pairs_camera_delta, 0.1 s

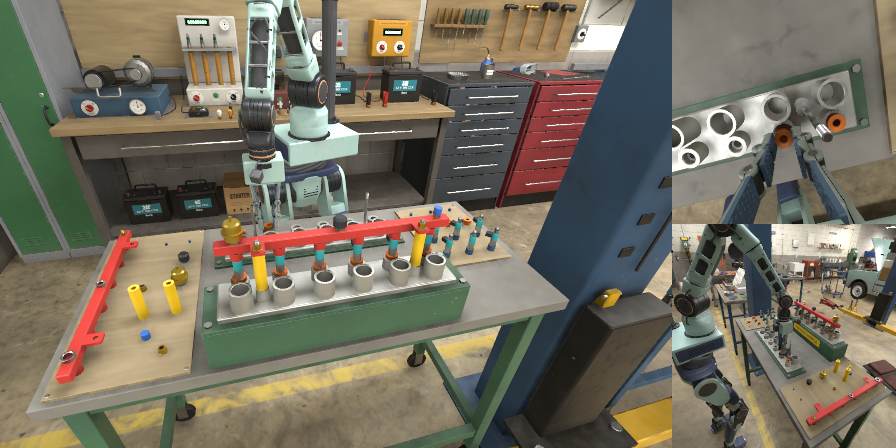R -182 -10 927, -3 84 54, -97 12 -23, 24. Base. Camera 567, 3 -84 -54

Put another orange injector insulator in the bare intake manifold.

position x=+0 y=+3 z=+2 rotation rx=+0.0 ry=+0.0 rz=+0.0 grip=-6
